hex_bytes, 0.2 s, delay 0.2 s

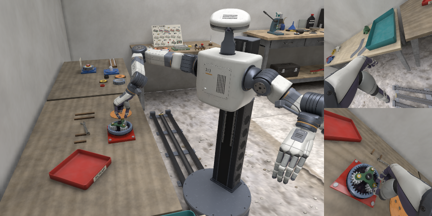R -221 617 1174, 1 100 0, -98 1 -22, 7, tips 15 31 124, 15 63 125, 6 44 74, -10 40 66, -22 39 60. L 391 516 622, 0 100 0, 72 0 69, 96, tips 15 12 123, 21 -106 124, 4 -106 125, -13 -107 122, -28 -104 102. Base. Camera 705, 0 44 90, 100 1 0

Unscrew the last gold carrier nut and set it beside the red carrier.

8097FC7F77FB810D8FEB3800800800800800800800800800800800800800800800800800800800800800000800800800800800800800800800800800800800800800800800800
